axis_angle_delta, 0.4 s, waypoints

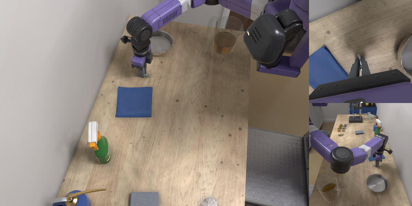R 827 -16 14, 0 0 -100, -12 -99 0, 9. Camera 608 677 950, 12 -50 -86, -98 -22 -1

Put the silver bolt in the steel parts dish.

position: -0.1 0.1 0.7; gripper: 0.4
